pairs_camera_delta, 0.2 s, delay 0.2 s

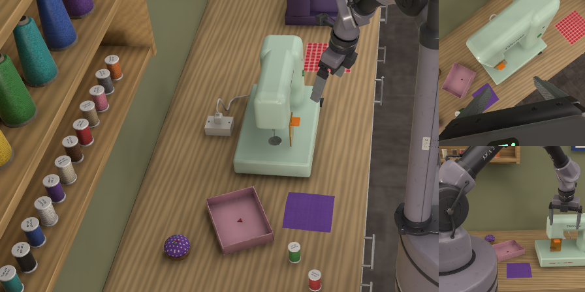R 286 -165 1938, -12 60 79, 59 -60 54, 110. Camera 2380, -11 -72 -69

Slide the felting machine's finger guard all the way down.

done
